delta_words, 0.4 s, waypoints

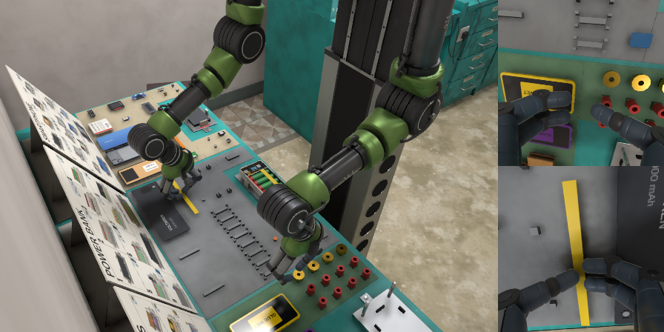R -179 862 834, 0 100 0, -83 0 -56, 3, tips 0 -10 128, 12 10 130, -12 10 130. L 106 788 526, -10 99 -7, 82 12 55, 20, tips 0 19 130, 12 -18 131, -12 -18 131. Base. Camera 1670, 1 67 74, 100 -2 0

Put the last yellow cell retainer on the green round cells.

R right 2 up 28 away 1 tipaway 0 close 3t500502500i500497500m500498500 L right 0t500501501i500499500m500499500 B500500500
